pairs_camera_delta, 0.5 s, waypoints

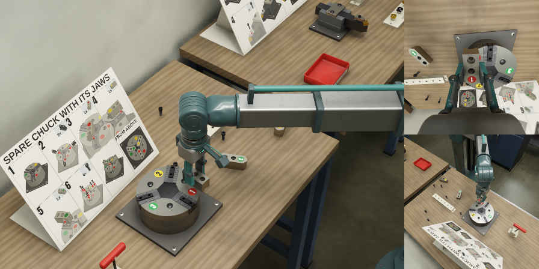R -19 104 1628, 1 70 72, -64 56 -53, 29. Base. Camera 1390, -1 -70 -72

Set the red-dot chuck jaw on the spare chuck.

position x=-31 y=+34 z=-18 rotation rx=+0.0 ry=-1.4 rz=-1.4 grip=-29
